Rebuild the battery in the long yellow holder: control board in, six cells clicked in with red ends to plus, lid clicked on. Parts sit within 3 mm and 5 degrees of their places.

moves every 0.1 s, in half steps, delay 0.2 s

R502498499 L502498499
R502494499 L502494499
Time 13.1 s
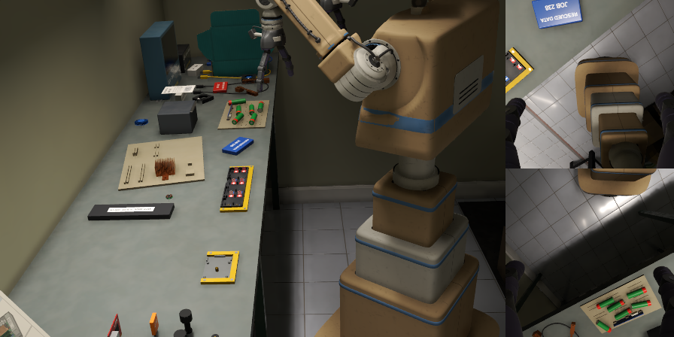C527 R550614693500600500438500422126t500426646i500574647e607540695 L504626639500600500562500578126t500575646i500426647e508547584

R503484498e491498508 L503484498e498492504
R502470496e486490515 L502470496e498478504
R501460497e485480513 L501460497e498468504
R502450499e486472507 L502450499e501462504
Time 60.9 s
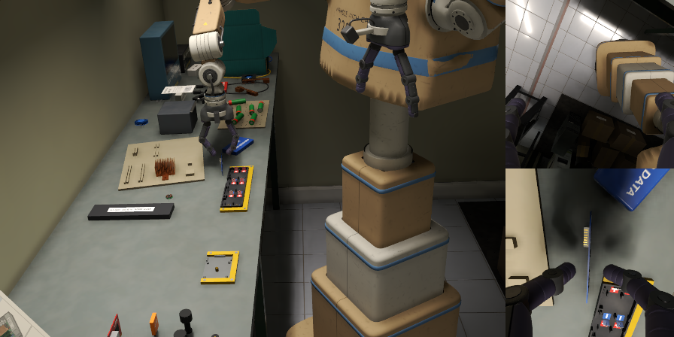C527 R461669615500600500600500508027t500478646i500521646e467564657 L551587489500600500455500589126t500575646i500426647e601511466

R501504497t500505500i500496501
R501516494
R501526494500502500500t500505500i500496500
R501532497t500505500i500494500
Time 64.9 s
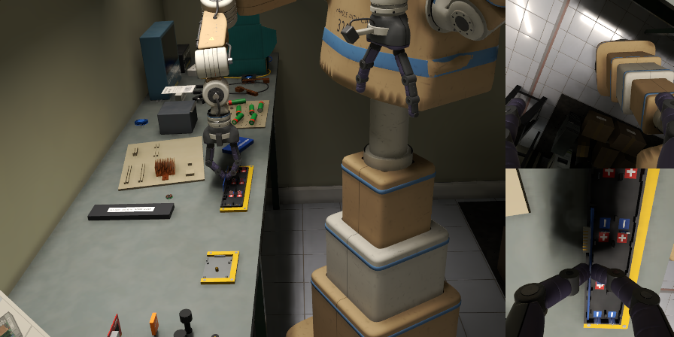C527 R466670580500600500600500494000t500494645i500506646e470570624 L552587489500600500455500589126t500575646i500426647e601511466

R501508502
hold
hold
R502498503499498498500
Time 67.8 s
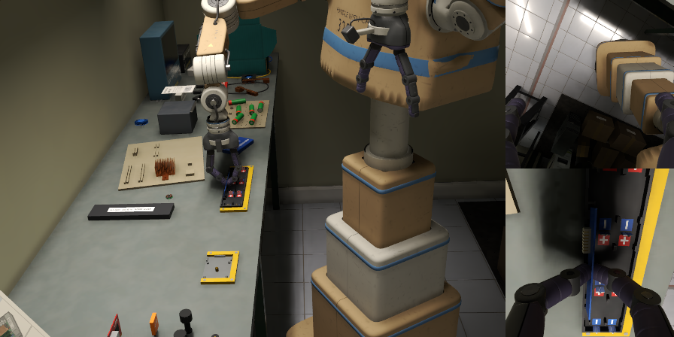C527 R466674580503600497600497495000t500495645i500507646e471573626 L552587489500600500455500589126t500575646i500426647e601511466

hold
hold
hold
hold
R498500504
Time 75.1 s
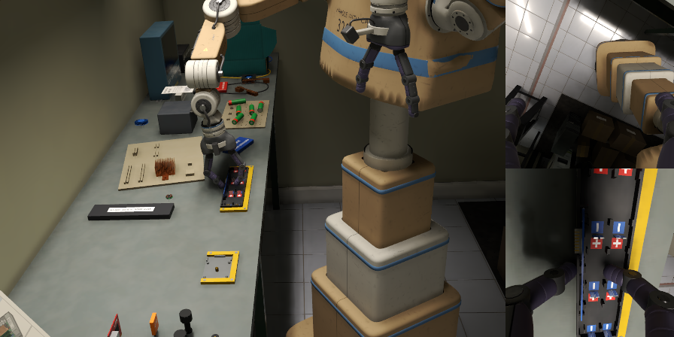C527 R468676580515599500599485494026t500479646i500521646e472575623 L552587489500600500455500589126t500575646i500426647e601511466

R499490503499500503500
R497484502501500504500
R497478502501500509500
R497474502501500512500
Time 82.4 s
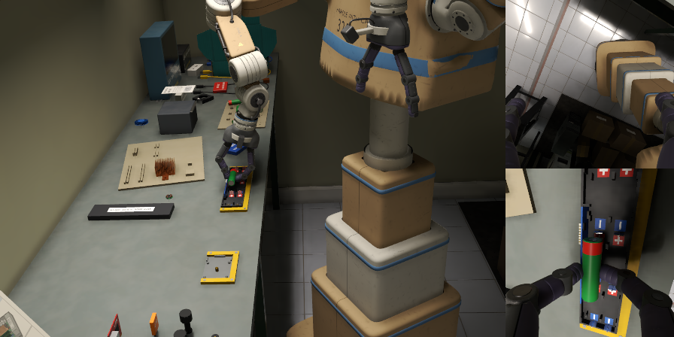C527 R471670580470595502595530494012t500487646i500516646e474569615 L552587489500600500455500589126t500575646i500426647e601511466

R499508503500498500500
R499510503
R502508503
R502506503
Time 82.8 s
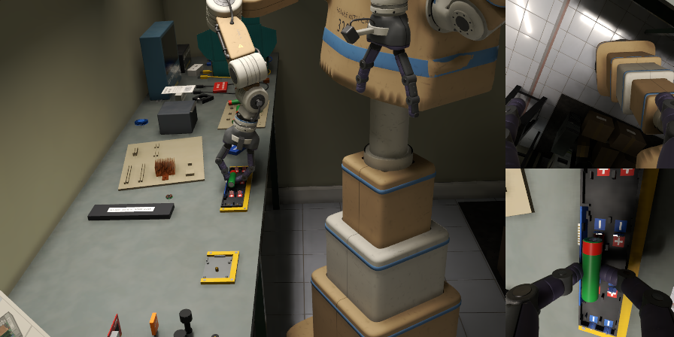C527 R471672580470596502595530495012t500487646i500516646e474569615 L552587489500600500455500589126t500575646i500426647e601511466

R501502502
R501500502
hold
hold
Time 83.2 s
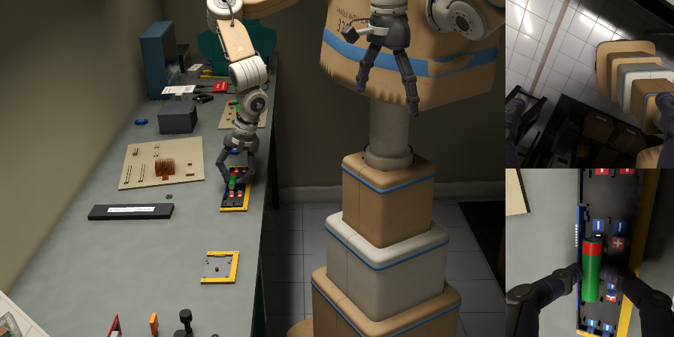C527 R471673580470595502595530495012t500487646i500516646e474571615 L552587489500600500455500589126t500575646i500426647e601511466

hold
R501496504t500509496i500487495
Rt500501500i500499500
R501492504t500498500i500502500
R502490503t500497500i500502500
hold
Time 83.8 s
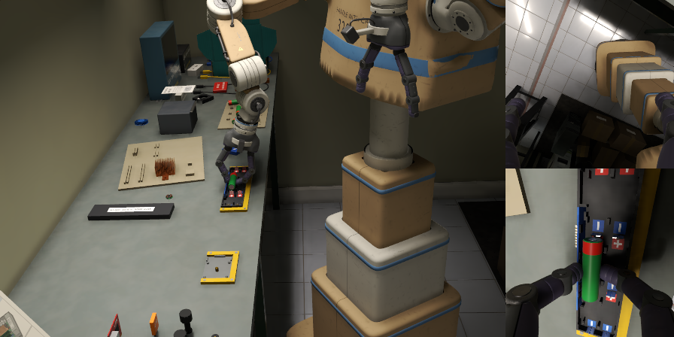C527 R471673580470596502595530495014t500486646i500517646e474571615 L552587489500600500455500589126t500575646i500426647e601511466

hold
Rt500498500i500499500
Rt500498500
R501496502499500498500t500505500i500496500
R504490502499500496500t500505500i500496500
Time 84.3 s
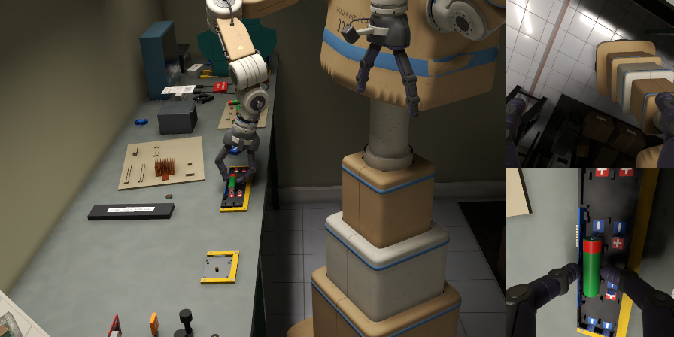C527 R471672580470596502595530495019t500482646i500518646e474570615 L552587489500600500455500589126t500575646i500426647e601511466

R504482502499500488500t500505500i500496500
R498482504498500480500t500505500i500495500
R493484505498500472500t500505500
R492488503498500470500t500505500i500495500
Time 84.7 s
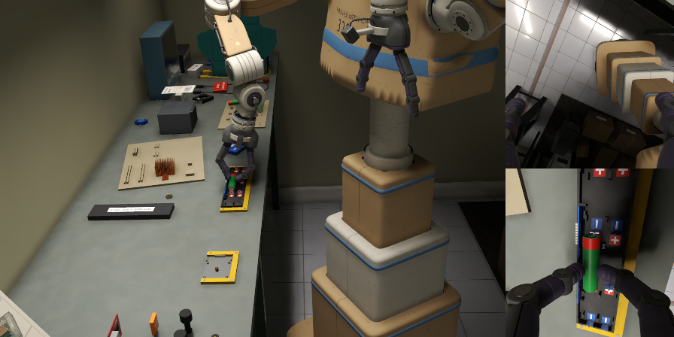C527 R471670580476597501597524495010t500488646i500514646e473569617 L552587489500600500455500589126t500575646i500426647e601511466

R495494503498500470500t500505500i500495500
R498498501498502480500i500495500
R501504502499502491500i500495500
R504512502t500504498i500495498
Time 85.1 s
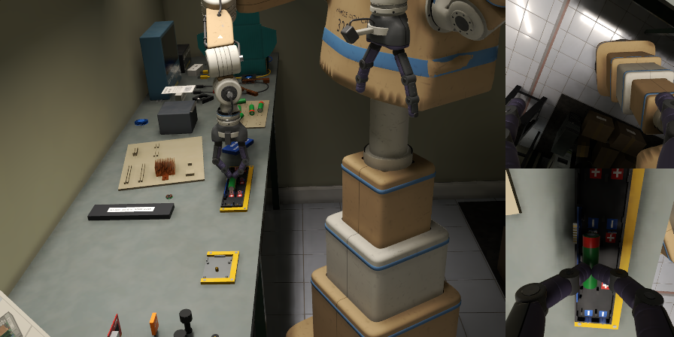C527 R470669580497600500600503494000t500494646i500509647e471567623 L551587489500600500455500589126t500575646i500426647e601511466

R505518504t500505498i500494497
R504520502i500494497
R504522502t500507497i500491496
R504516502
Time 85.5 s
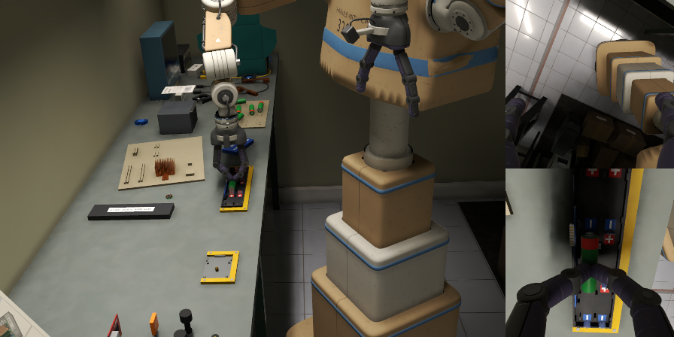C527 R471672580499600500600501494000t500494646i500508647e471568623 L552587489500600500455500589126t500575646i500426647e601511466

hold
R504504502
R504498502
hold
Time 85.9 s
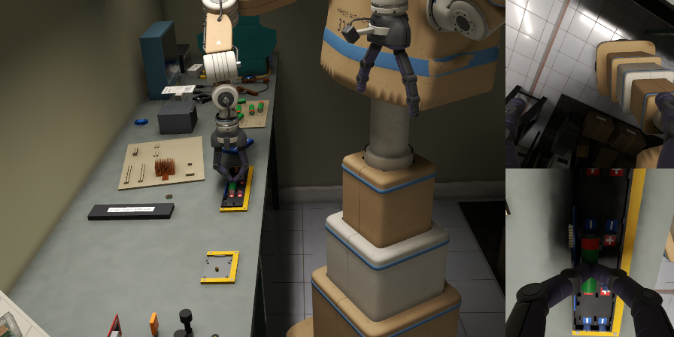C527 R471673580499600500600501494000t500494646i500508646e471570623 L552587489500600500455500589126t500575646i500426647e601511466

hold
R505498504
hold
hold
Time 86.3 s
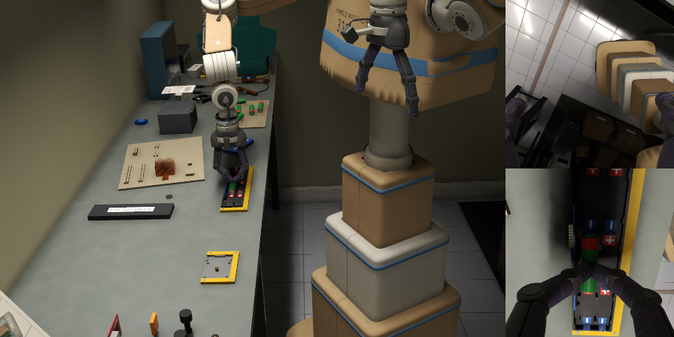C527 R471672580499600500600501494000t500494646i500507646e471569623 L551587489500600500455500589126t500575646i500426647e601511466

R503474508499508498500
R501452519499524498500t500501499i500498499
R492444556500556500500t500488500i500509500e481466557
R487450594500586500500t500481500i500517500e479472592
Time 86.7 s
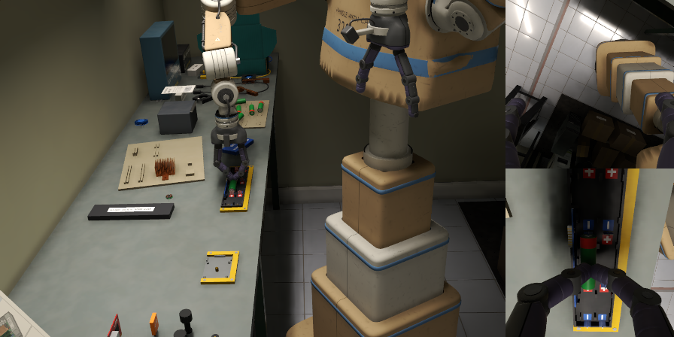C527 R471669581500600500599500489000t500495646i500507646e470568624 L552587489500600500455500589126t500575646i500426647e601511466

R485464622500604500500t500483500i500516500e485484622
R482476636499612498500t500490500e496496636
R484484635499612498500i500505500e511500636
R486488636502612499500e523500629
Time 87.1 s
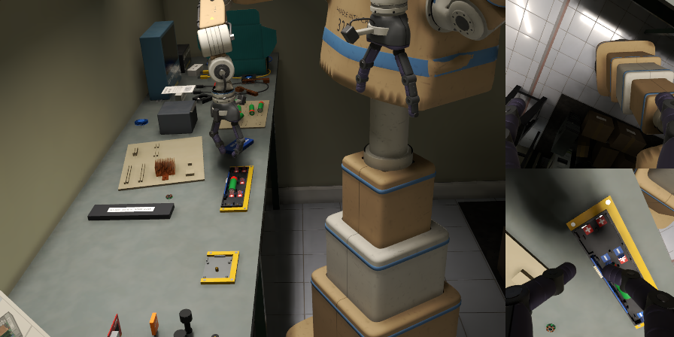C527 R468660601499600500573500432029t500477646i500522646e466563643 L551587489500600500455500589126t500575646i500426647e601511466

R490490638502614499500e537498628
R495494634500612500500e548498620
R499496636500614500500e560496616
R503500639500614500500
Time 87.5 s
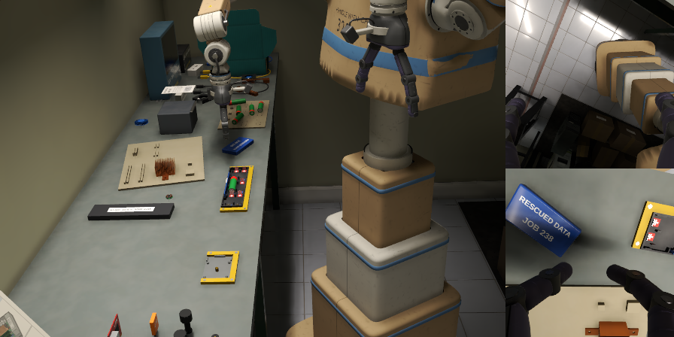C527 R465658630500600500499500400034t500474646i500525646e471562673 L551587489500600500455500589126t500575646i500426647e601511466

R509504637500612500500
R514506636502612499500
R516508637502614499500
R516512630500610500500
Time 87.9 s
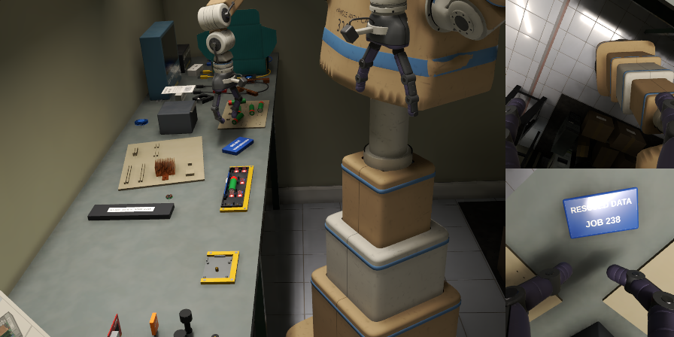C527 R466659660500600500424500435034t500474646i500525646e486562697 L551587490500600500455500589126t500575646i500426647e601511466

R517516624501606502500
R517520612501598502500
R513528579500570500500
R508532543500538500500
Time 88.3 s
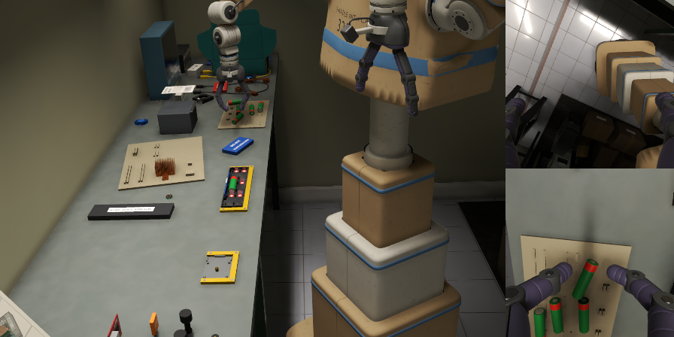C527 R468663688500600500401500511034t500474646i500525646e504561711 L551587490500600500455500589126t500575646i500426647e601511466

R504522517501516502500
hold
hold
R503496501
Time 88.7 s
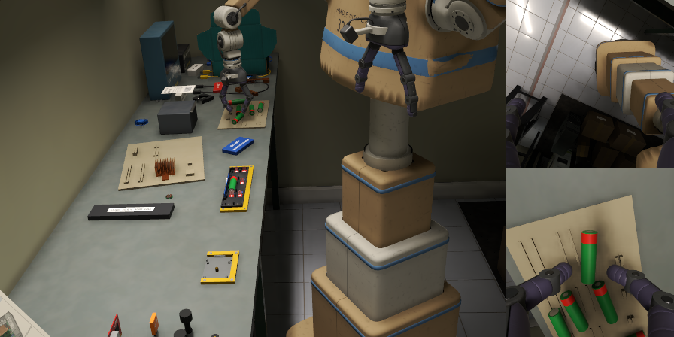C527 R470668696500600500407500537034t500474646i500525646e507562712 L551587490500600500455500589126t500575646i500426647e601511466

hold
R502498499t500505500i500496500
R503510498
R503522498t500505500i500496500
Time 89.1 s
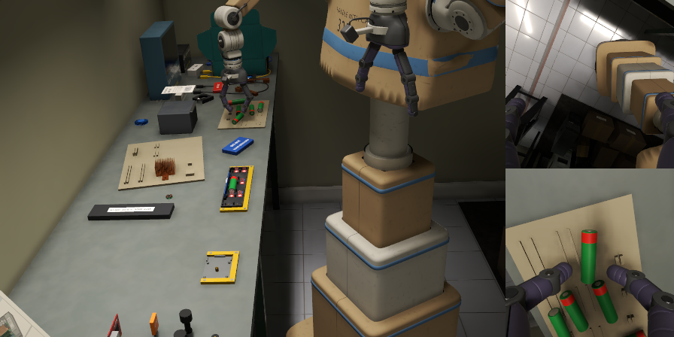C527 R470668697500600500407500536034t500474646i500525646e507561712 L551587490500600500455500589126t500575646i500426647e601511466

R503528498t500505500i500496500
R502528499t500505500i500496500
R502520499t500505500i500496500
Rt500505500i500496500
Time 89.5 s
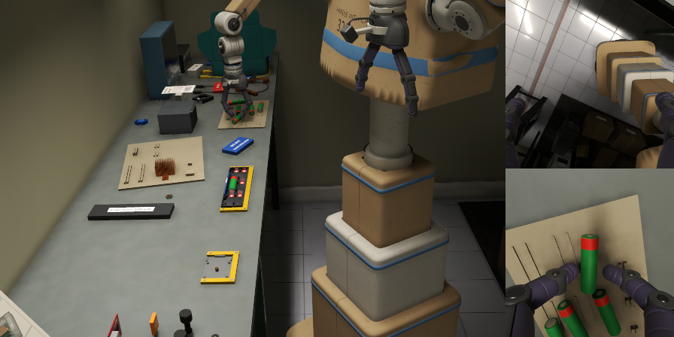C527 R470674696500600500407500536021t500482646i500520646e504563711 L551587490500600500455500589126t500575646i500426647e601511466

R502500499t500499500i500496500
Rt500502499i500496499
Rt500509496i500486494
R502496499t500516494i500478490
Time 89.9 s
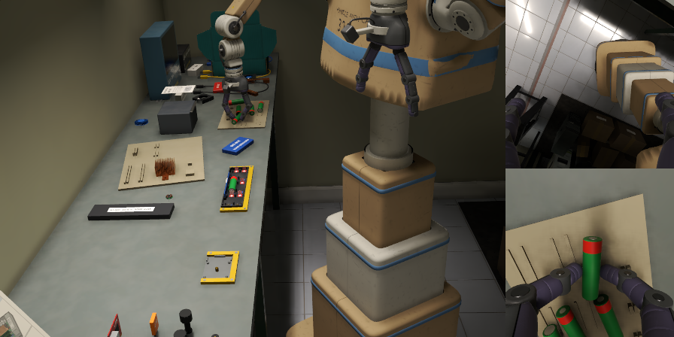C527 R470675696500600500407500536016t500485646i500517647e503563710 L552587490500600500455500589126t500575646i500426647e601511466

R503476501t500517493i500477489
R502452496500496500500
R498436470500480500500i500477489
R494434441502458499500
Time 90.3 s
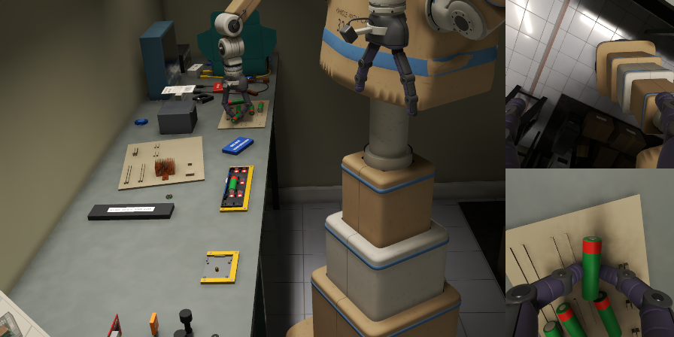C527 R470673696500600500407500536012t500487645i500515646e504563711 L551587490500600500455500589126t500575646i500426647e601511466

R488450419502430499500
R485468401501408497500
R485480394501394497500
R486484391502388496500e420504443
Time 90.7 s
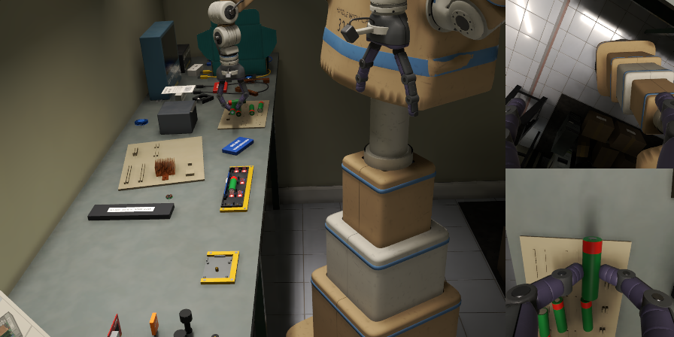C527 R468661683500600500400500498012t500487645i500515646e504561711 L551587490500600500455500589126t500575646i500426647e601511466

R489486389504386495500e414500428
R492486394504388495500e416496417
R499492389507388495500e420502405
R503496391508390497500e426504393
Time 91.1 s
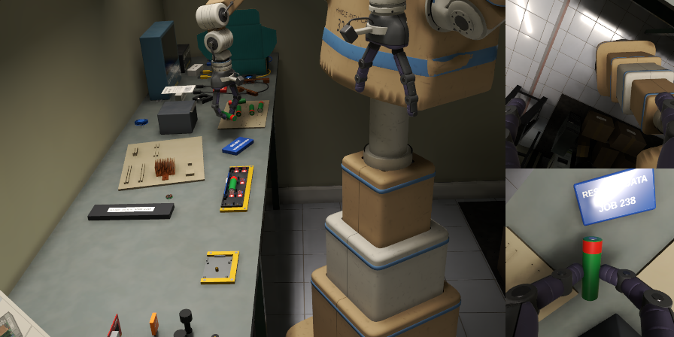C527 R464659659502600503434504425012t500487645i500515646e488562699 L551587490500600500455500589126t500575646i500426647e601511466

R507498391511388498500e434502383
R513500392510388500500e444496373
R518504393511390502500e456488365
R521508396512390506500e470486361
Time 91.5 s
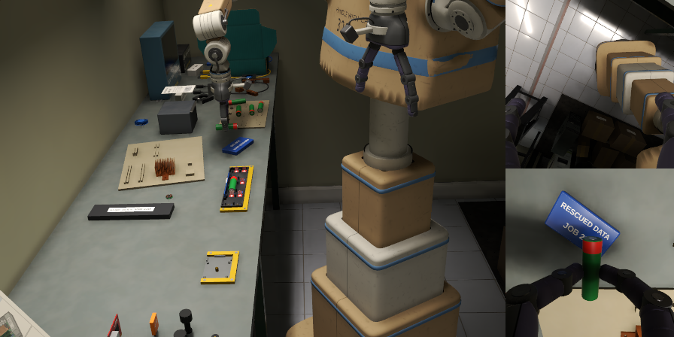C527 R465658636498599511512511401012t500487645i500515646e473562677 L551587490500600500455500589126t500575646i500426647e601511466

R524510394511386509500
R526512397509392513500
R526520400506400513500
R522530412504414512500
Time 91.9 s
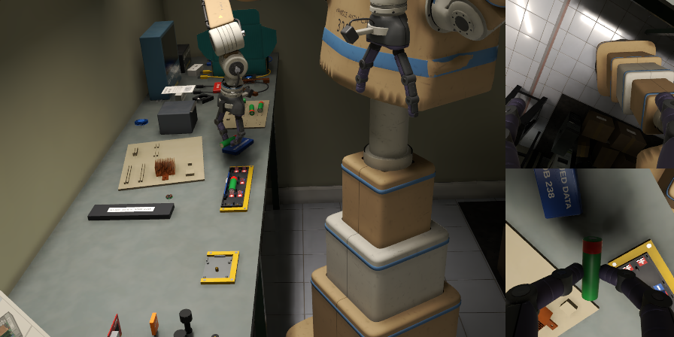C527 R468661614483598512579521443012t500487645i500515646e466561648 L551587489500600500455500589126t500575646i500426647e601511466

R515538444501444509500
R509540477499472506500
R502524496499488503500
R499506503
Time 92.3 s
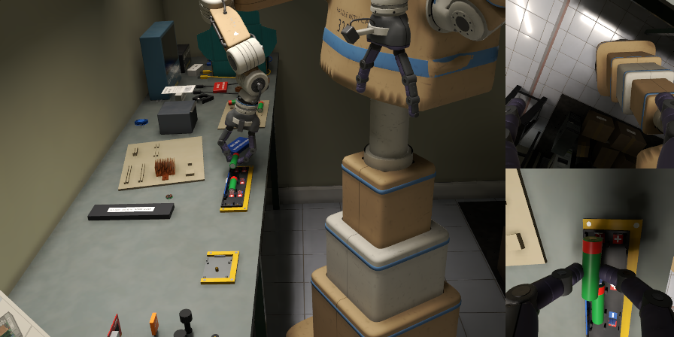C527 R472668597471596503595529492012t500487645i500515646e468567630 L552587489500600500455500589126t500575646i500426647e601511466

hold
R502498503
hold
hold
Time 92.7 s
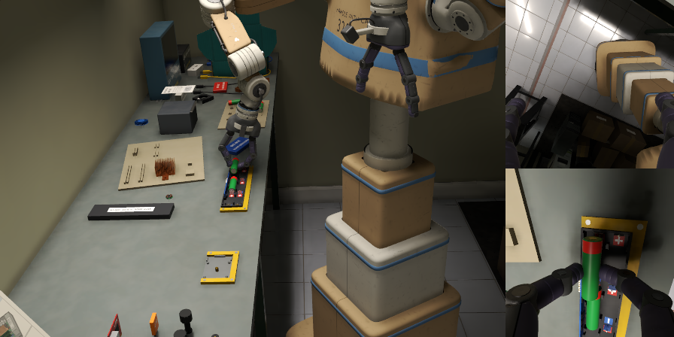C527 R472670597471596502595529495012t500487645i500515646e469569629 L552587489500600500455500589126t500575646i500426647e601511466

hold
R503496501
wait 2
R501498502
hold
R499500503
R498506501
R498510501503500501500
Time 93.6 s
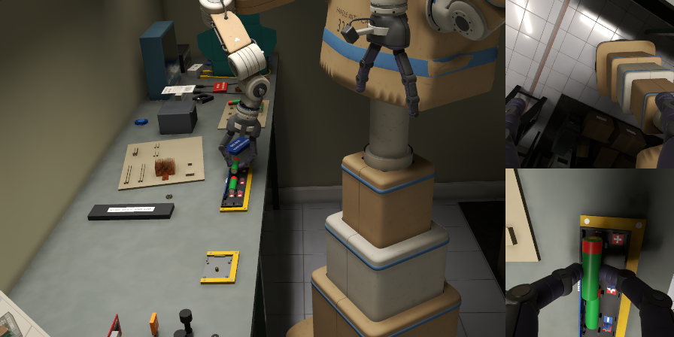C527 R472670597471596502595529494012t500487645i500515646e469569629 L552587489500600500455500589126t500575646i500426647e601511466

R501508502
R501506502
R501504502
R501502502
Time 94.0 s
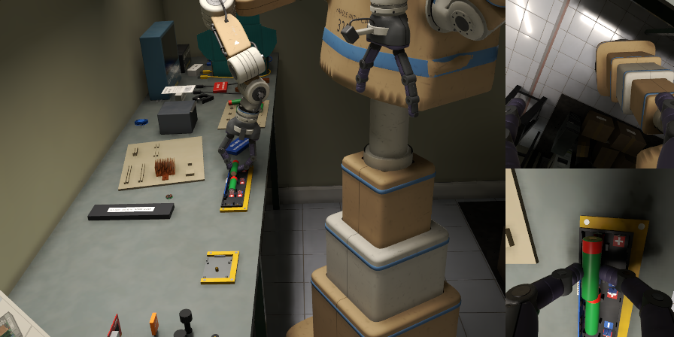C527 R472672597471596503595530495012t500487645i500515646e470571628 L551587489500600500455500589126t500575646i500426647e601511466

R502500503
hold
hold
hold
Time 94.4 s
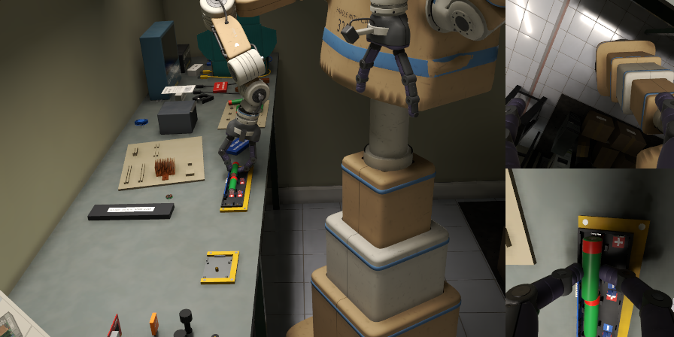C527 R472673597470595503595530495012t500487645i500515646e470572628 L552587489500600500455500589126t500575646i500426647e601511466

Rt500508497i500488496
R501494502t500499500i500499500
R501492502t500498500i500502500
R504490502
hold
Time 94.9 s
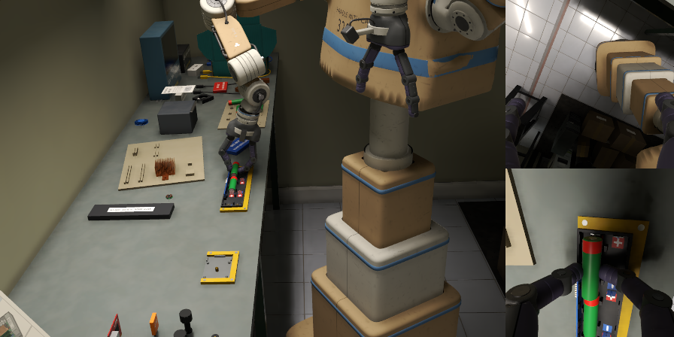C527 R472673597471595503595530495014t500486646i500516646e470571628 L552587489500600500455500589126t500575646i500426647e601511466

Rt500498500
Rt500497500
hold
R501496502t500504501i500497501
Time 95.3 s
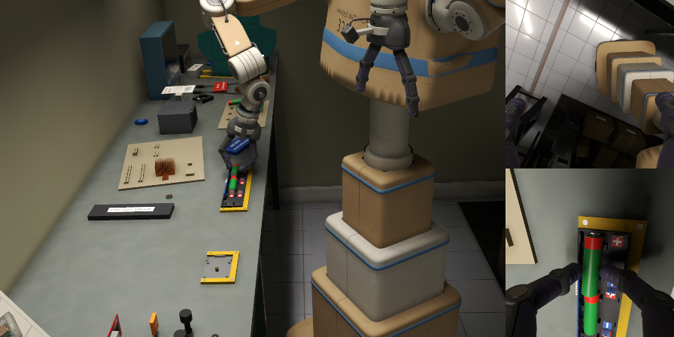C527 R472672597470595503595530495016t500484645i500517646e470571628 L552587489500600500455500589126t500575646i500426647e601511466

R502490503499500496500t500504501
R504484502499500488500t500504500i500496500
R499482498498500480500t500506500i500495500
R491484494496502473500i500495500
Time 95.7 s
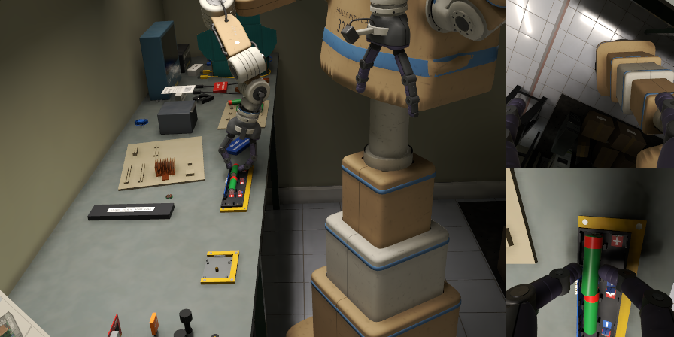C527 R472672597472596503596528495014t500485646i500516647e469570629 L552587489500600500455500589126t500575646i500426647e601511466

R491488494496502469500t500505500i500495500
R494492495496500469500t500505500i500495500
R498498497497500478500t500504500i500495500
R502504499498500489500t500501500i500497500
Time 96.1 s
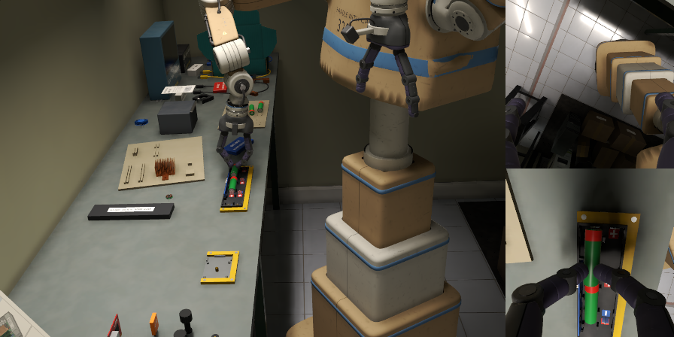C527 R472669596489599502599511494002t500491646i500510647e467567635 L551587489500600500455500589126t500575646i500426647e601511466

R504512502t500505498i500492497
R504518502t500507497i500491496
R504522502
R504524502i500491496
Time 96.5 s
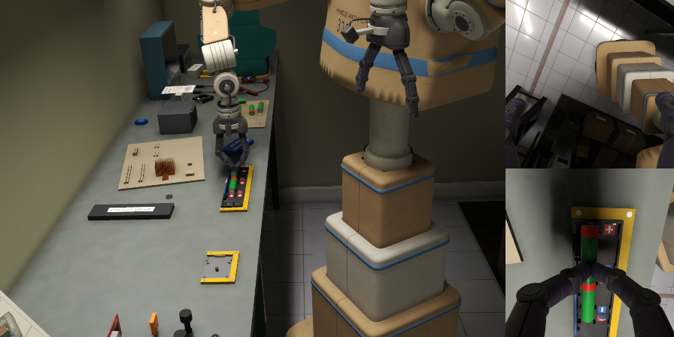C527 R472670595500600500600500494000t500494646i500507647e467568638 L551587489500600500455500589126t500575646i500426647e601511466

hold
hold
R502506503
R502500503
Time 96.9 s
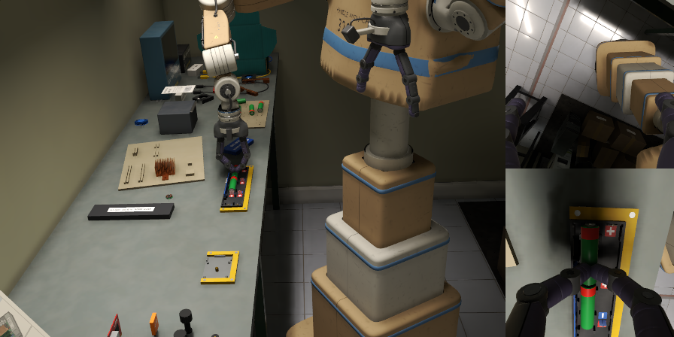C527 R472673595500600500600500494000t500494646i500507646e468569637 L552587489500600500455500589126t500575646i500426647e601511466

R502498503
hold
hold
R503476508t500504498i500493497
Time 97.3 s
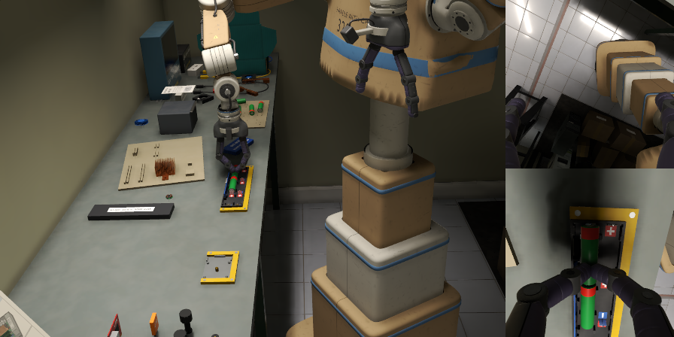C527 R472672595500600500600500494000t500494646i500508647e468569637 L551587489500600500455500589126t500575646i500426647e601511466

R502452520500502500500t500494500i500503499
R497446553500508500500t500484500i500514500
R494452589500514500500t500481500i500517500
R489466619500522500500i500514501
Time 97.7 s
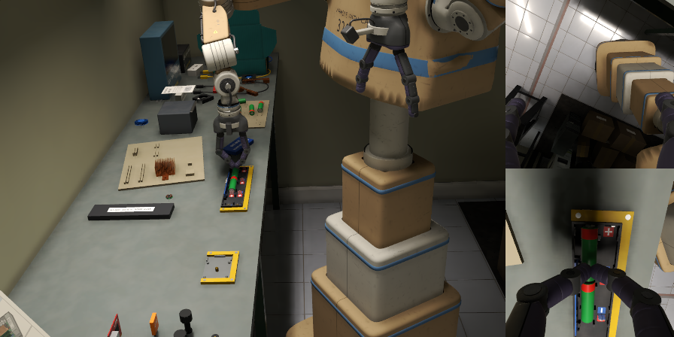C527 R472668596500600500600500493000t500493646i500508646e467566640 L551587489500600500455500589126t500575646i500426647e601511466

R489480632500526500500e518480626
R489486636502532499500e531482622
R491488632502538499500
R491488632500542500500
